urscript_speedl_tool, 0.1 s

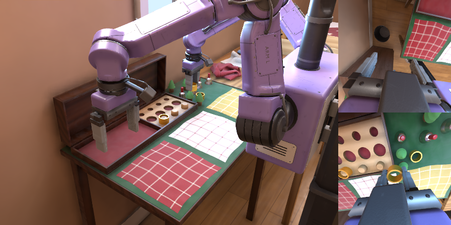R 104 588 1231, 0 100 0, 61 -1 79, 40. L -120 424 611, 0 100 0, 61 0 79, 94. Base. Camera 692, 0 51 86, 100 0 0

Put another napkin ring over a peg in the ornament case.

speedl(in_tool([-0.005, -0.192, -0.001, 0.00, 0.00, 0.00]), a=5) # right
rq_move(156) # right
speedl(in_tool([0.000, 0.000, 0.000, 0.00, 0.00, 0.00]), a=5) # left
rq_move(0) # left
set_base([0.000, 0.000, 0.00])
